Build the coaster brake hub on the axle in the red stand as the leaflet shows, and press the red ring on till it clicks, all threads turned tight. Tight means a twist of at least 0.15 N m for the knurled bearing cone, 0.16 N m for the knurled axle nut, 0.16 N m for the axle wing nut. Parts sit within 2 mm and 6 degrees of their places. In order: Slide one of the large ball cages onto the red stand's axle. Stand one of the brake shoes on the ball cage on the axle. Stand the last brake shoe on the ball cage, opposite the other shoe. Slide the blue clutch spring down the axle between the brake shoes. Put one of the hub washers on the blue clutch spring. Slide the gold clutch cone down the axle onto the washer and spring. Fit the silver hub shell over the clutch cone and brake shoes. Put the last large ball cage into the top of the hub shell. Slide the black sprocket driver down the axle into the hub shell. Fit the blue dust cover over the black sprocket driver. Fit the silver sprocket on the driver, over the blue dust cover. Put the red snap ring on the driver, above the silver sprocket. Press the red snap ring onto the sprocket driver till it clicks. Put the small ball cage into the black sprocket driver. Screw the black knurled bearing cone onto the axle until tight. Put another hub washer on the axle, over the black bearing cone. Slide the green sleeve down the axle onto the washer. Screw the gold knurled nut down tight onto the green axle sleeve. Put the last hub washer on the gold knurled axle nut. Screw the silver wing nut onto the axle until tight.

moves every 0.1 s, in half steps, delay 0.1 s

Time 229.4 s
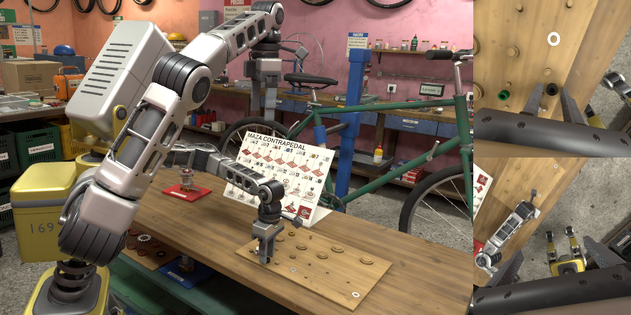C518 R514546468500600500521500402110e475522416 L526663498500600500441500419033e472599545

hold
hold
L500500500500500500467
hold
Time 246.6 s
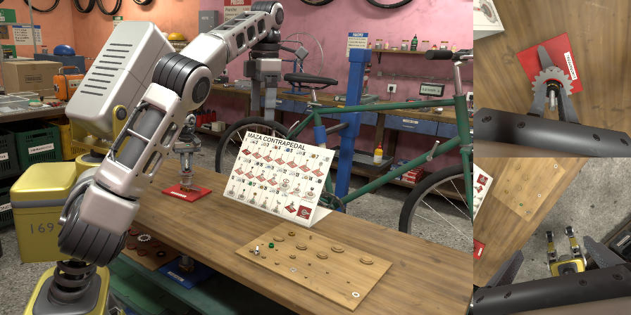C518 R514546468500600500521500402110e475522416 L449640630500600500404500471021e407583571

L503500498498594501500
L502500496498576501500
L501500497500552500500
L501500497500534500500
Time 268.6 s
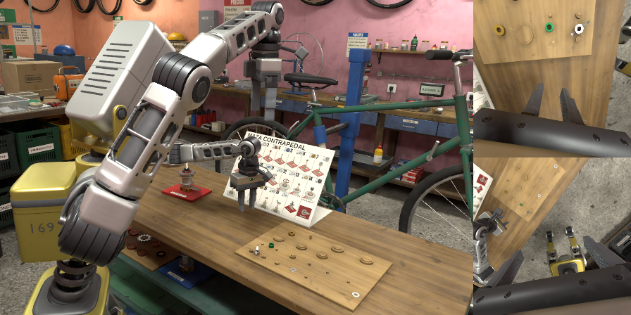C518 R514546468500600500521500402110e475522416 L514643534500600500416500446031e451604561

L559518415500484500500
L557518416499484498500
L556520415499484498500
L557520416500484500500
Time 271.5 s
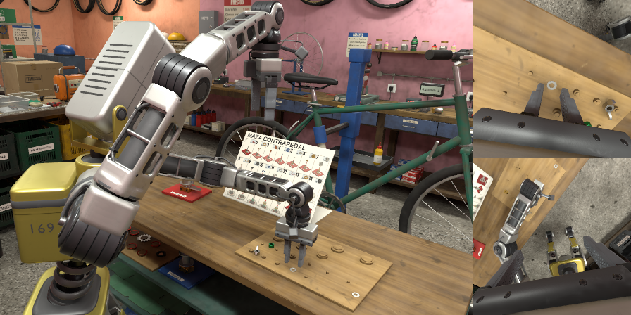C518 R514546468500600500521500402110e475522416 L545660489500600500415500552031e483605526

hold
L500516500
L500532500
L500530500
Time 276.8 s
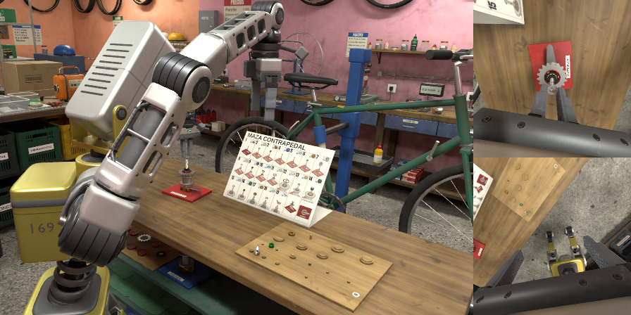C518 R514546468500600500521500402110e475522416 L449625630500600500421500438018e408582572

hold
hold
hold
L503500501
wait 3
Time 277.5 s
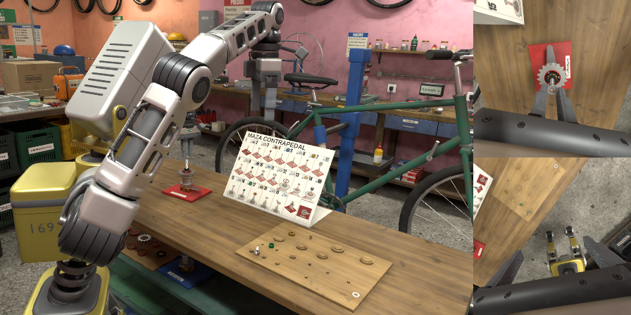C518 R514546468500600500521500402110e475522416 L450625630500600500421500439018e409582572

L497510499
L496520501
L498524501
L500526500
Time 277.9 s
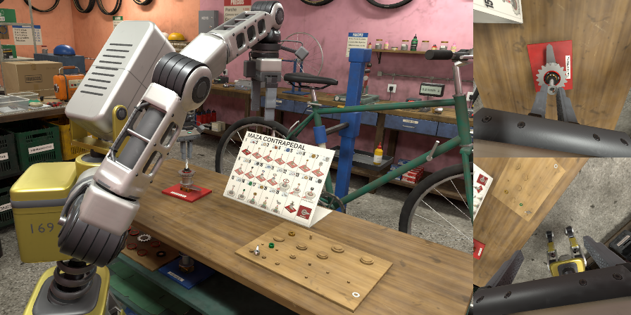C518 R514546468500600500521500402110e475522416 L449629630500600500421500439018e408582572

L500536500
L500546500
L500538500
L500526500500500500514
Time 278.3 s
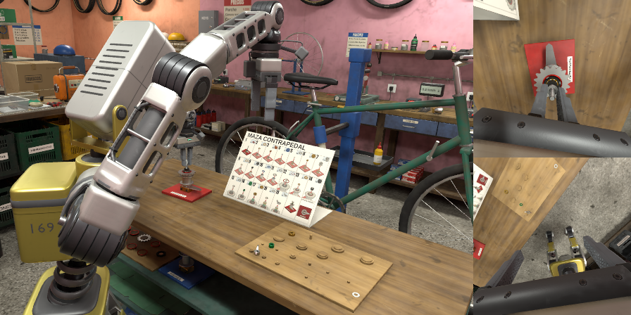C518 R514546468500600500521500402110e475522416 L449636630500600500421500439018e407583572

hold
hold
L500500500
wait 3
L500476500
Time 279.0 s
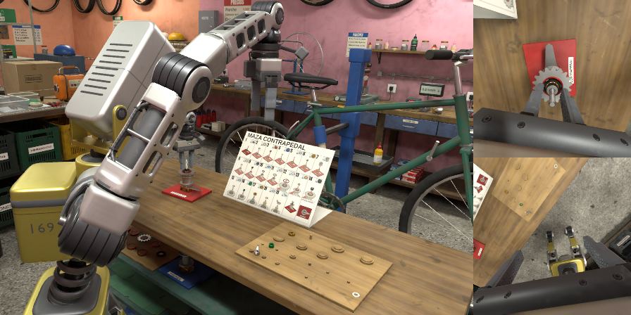C518 R514546468500600500521500402110e475522416 L449638630500600500421500439032e407583572

L504452495500500500497
L519440475500496500500
L535442452500492500500
L551468432500488500500
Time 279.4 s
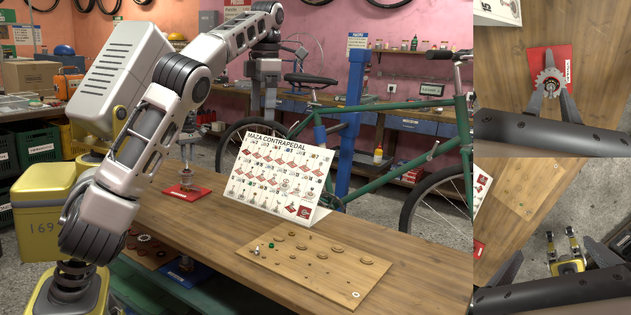C518 R514546468500600500521500402110e475522416 L452628626500600500422500437029e406582571

L561500418500486500500
L565520413500486500500
L565524413500486500500
L565522413497484499500
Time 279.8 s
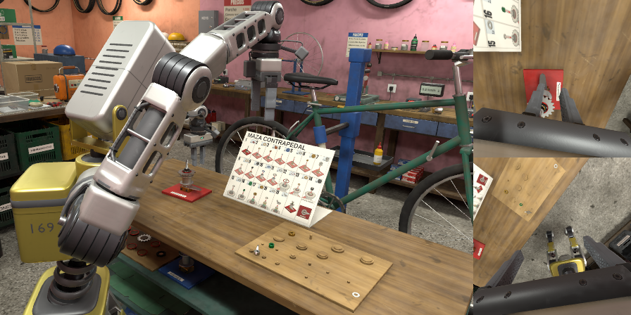C518 R514546468500600500521500402110e475522416 L467629607500600501430500429029e404581571

L565522413497484499500
L565522413500486500500
L565522413500486500500
L566520415499484498500e544514504
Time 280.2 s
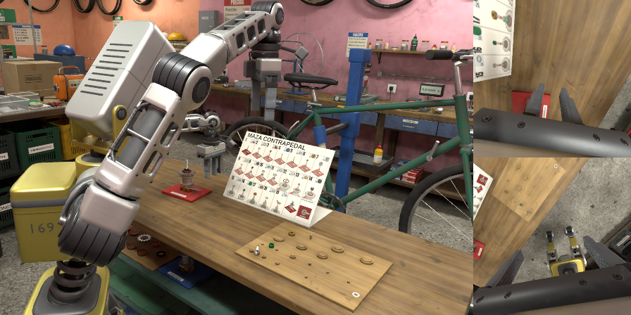C518 R514546468500600500521500402110e475522416 L479633590499600501437500422029e408583572

L566520415499484498500e550512503
Re501504502 L565520413500486500500e558514500
L565522413500486500500
L566522415500484500500
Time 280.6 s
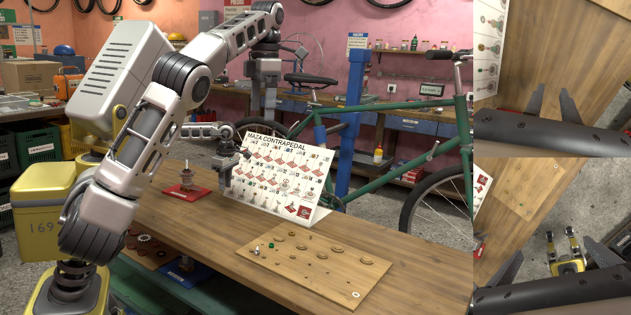C518 R514546468500600500521500402110e475522416 L493638571500600501446500416029e420586572

L563522415499484498500
L563522415499486498500
L563522415500486500500
L565522413500486500500
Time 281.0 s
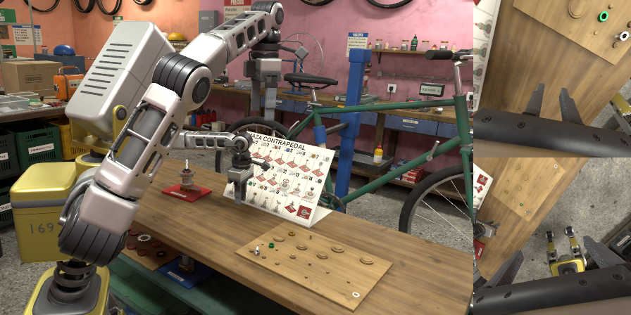C518 R514546468500600500521500402110e475522416 L507642552500600500456500410029e435591570

L565522413500486500500
L564524416500486500500
L563528417499486498500
L557536423499490498500
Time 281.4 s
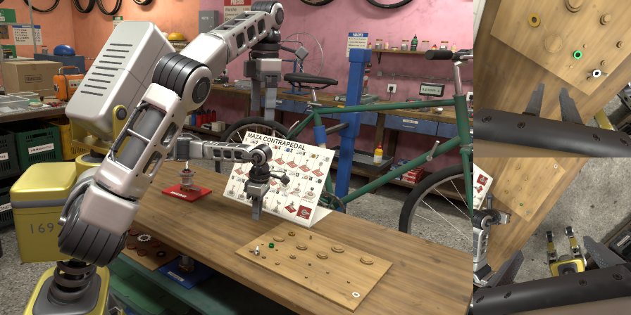C518 R514546468500600500521500402110e475522416 L523648531500600500467500405029e457597559

L549542436500494500500
L534540453500496500500
L523534470
L512520485
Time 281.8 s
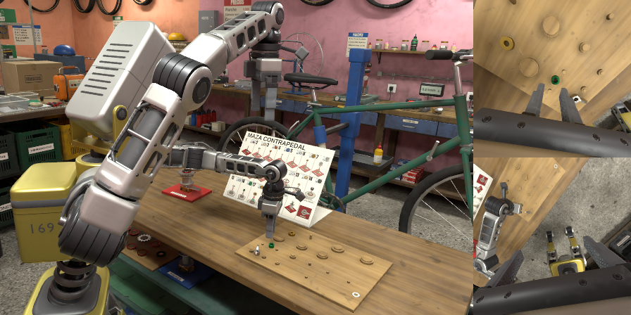C518 R514546468500600500521500402110e475522416 L531656521499600500471500404029e465601552

hold
hold
hold
hold
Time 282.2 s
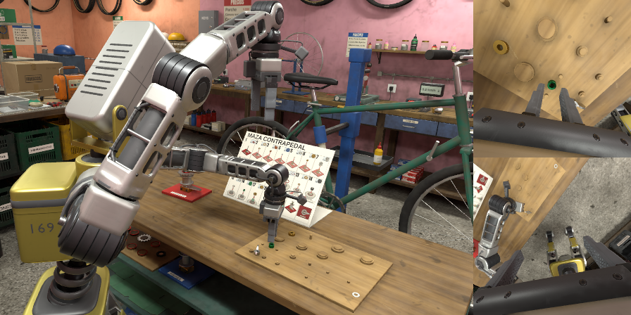C518 R514546468500600500521500402110e475522416 L532658520500600500471500404029e466602550

hold
L498500501
hold
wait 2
L500512500
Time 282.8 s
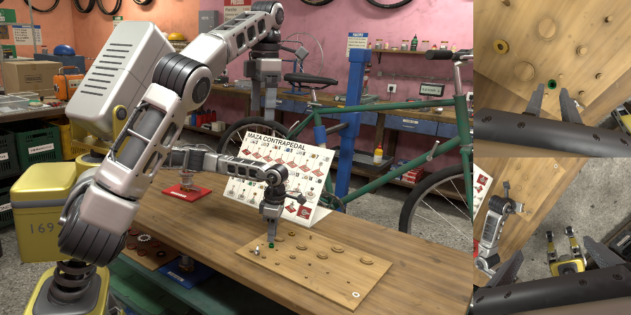C518 R514546468500600500521500402110e475522416 L531658520500600500471500404029e466602551

L498526501
L498530501
L500524500
L500516500
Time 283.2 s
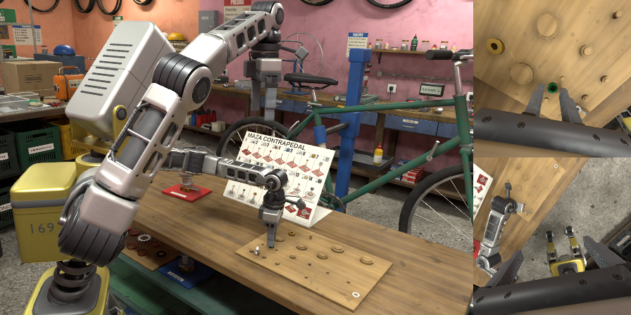C518 R514546468500600500521500402110e475522416 L531663520500600500471500404029e466604550

L500510500
hold
L500502500
L501500502500500500471
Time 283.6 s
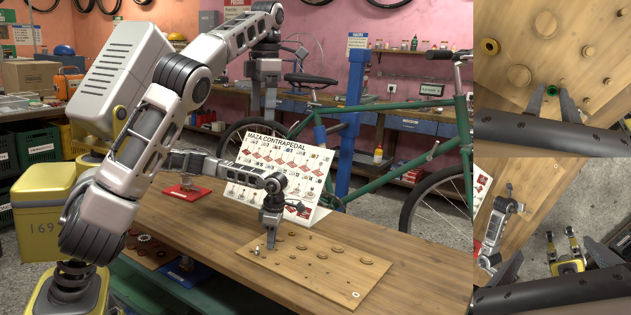C518 R514546468500600500521500402110e475522416 L531665520500600500471500404029e466605550

hold
L500500500
hold
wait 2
L500478500e501486504
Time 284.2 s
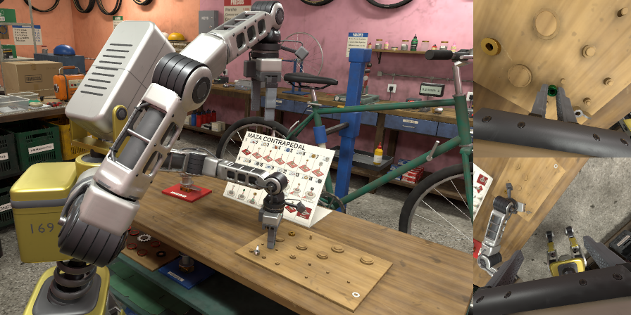C518 R514546468500600500521500402110e475522416 L531665520500600500471500404017e466605550

L500454500e501474509
L498428501
L497412502500498500500
L492402510500496500500
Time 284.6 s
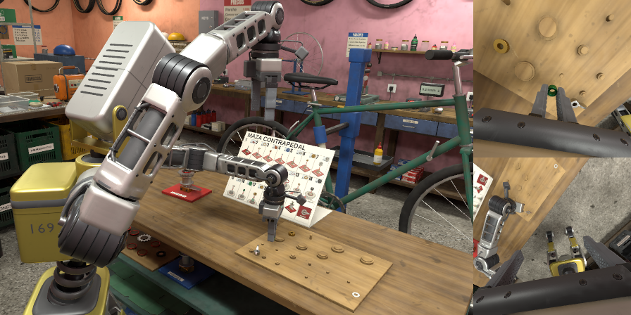C518 R514546468500600500521500402110e475522416 L531656520500600500471500404017e466600551

L486404522500494500500
L474410537500488500500
L463422549498484501500
L453440563498480501500
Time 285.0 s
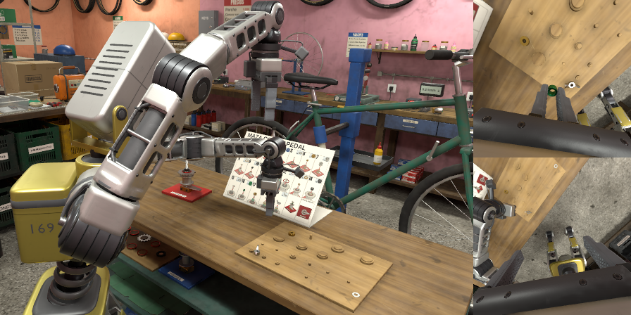C518 R514546468500600500521500402110e475522416 L528635525501600500476500403017e463592556

L445458573501478502500
L441476578501476502500
L441488580500474500500
L437498583500472500500
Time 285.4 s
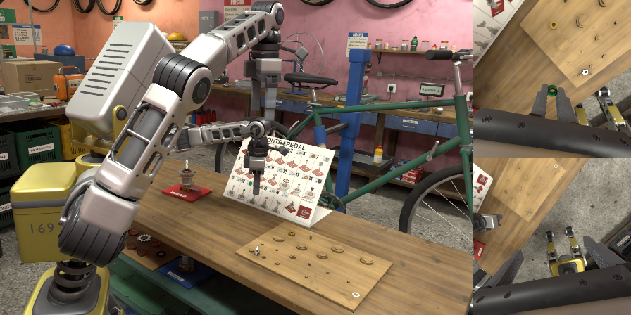C518 R514546468500600500521500402110e475522416 L517625540500600500492500400017e451588564

L437500583500474500500
L439500582500474500500
L439500582501474502500
L439500582501474502500
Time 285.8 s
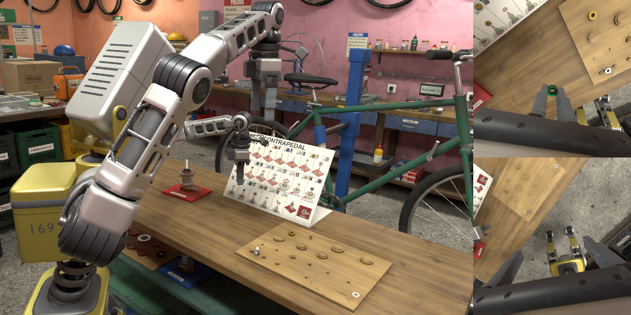C518 R514546468500600500521500402110e475522416 L503624558501600500512500401017e434587570

L439500582500474500500
L437502583500474500500
L437500583500474500500
L439500582500474500500
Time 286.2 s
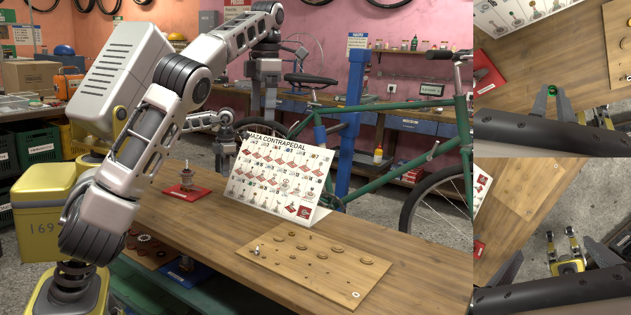C518 R514546468500600500521500402110e475522416 L489625576500600500532500405017e419585572

L439500582501474502500
L439500582501474502500
L438500584500474500500
L437500583500474500500
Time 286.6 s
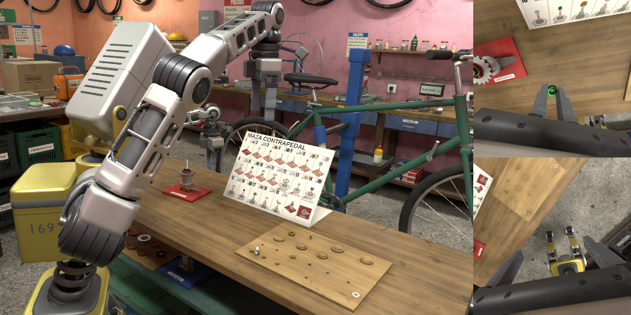C518 R514546468500600500521500402110e475522416 L476624594500600500550500413017e409582572

L439500582500474500500
L439500582503474501500
L439500582503474501500
L442500579500474500500
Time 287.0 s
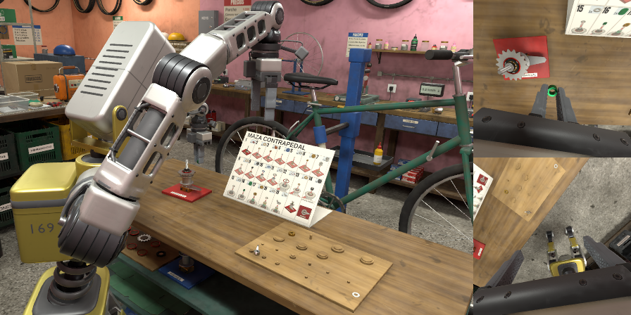C518 R514546468500600500521500402110e475522416 L462624612500600500566500425017e404581571

L445500573500476500500
L458500557501482502500
L472500538501488502500
L488500518
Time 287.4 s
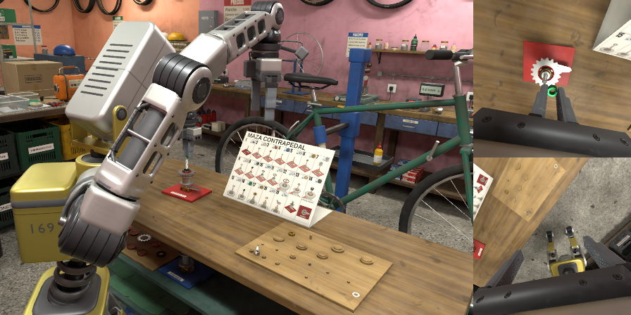C518 R514546468500600500521500402110e475522416 L451625628500600499578500438017e407582572

L496500505
hold
hold
L500510500
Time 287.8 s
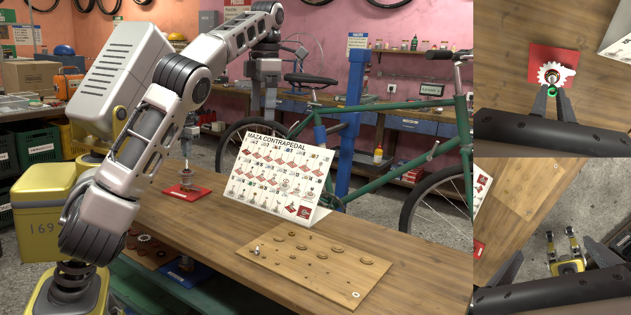C518 R514546468500600500521500402110e475522416 L449624630500600500580500439017e408582572

L500520500
L500524500
L500524500
L502534499
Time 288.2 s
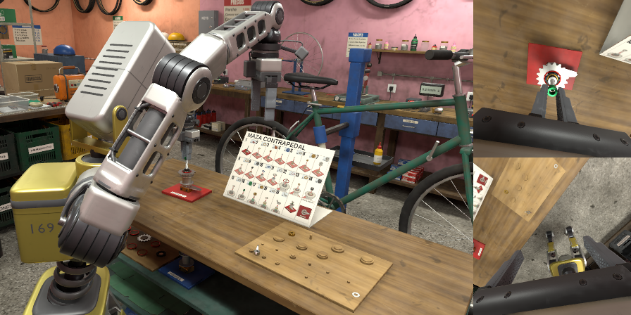C518 R514546468500600500521500402110e475522416 L449629630500600500580500439017e408582572

L500542500
L500536500
L500524500500498500513
L500512500
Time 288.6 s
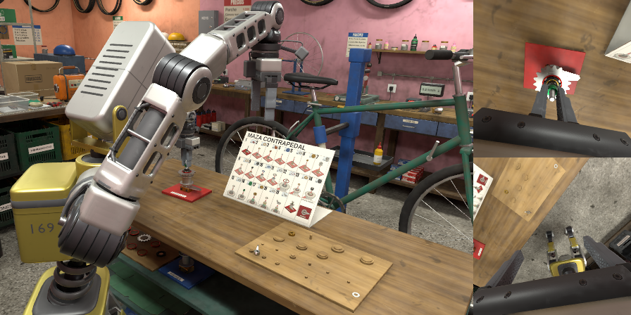C518 R514546468500600500521500402110e475522416 L449637630500600500580500440030e407583571

hold
hold
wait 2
L500476500
L503452498502500499506
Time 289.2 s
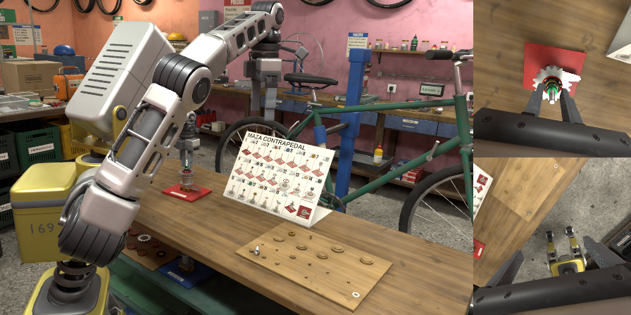C518 R514546468500600500521500402110e475522416 L449637630500600500580500440030e407583571

L518436483500494500500
L538436467500486500500
L561468447500478500500
L574504434500470500500
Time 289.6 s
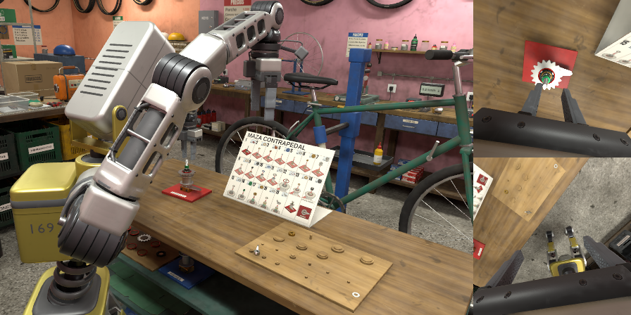C518 R514546468500600500521500402110e475522416 L453625626500600500583500444036e408582572

L580522429498468501500
L581524431497468499500
L583524430499468498500e527508504
L580524429500468500500e533508502
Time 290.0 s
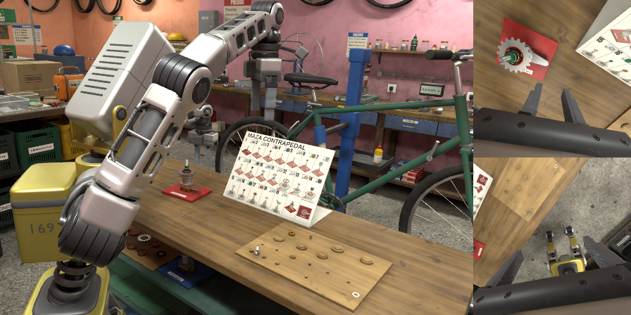C518 R514546468500600500521500402110e475522416 L470628612500600500593500464036e411584572

L580522429500468500500e543508503
L580522429500468500500
L580522429499468498500
L580524429499468498500
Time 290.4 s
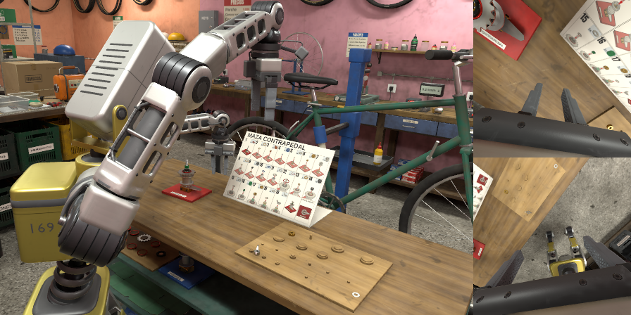C518 R514546468500600500521500402110e475522416 L488633596500600500599500487036e420585572

L580524429500466500500
L580524429500466500500
L581524431500468500500
L581524431500468500500
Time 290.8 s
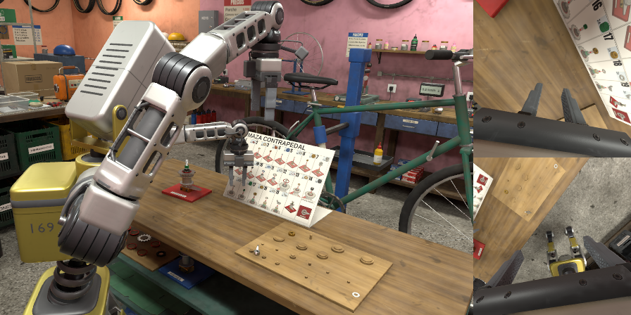C518 R514546468500600500521500402110e475522416 L505638581500600500599500512036e434590570

L580522429500468500500
L580522429499468498500
L580522429499468498500
L580524429500470500500
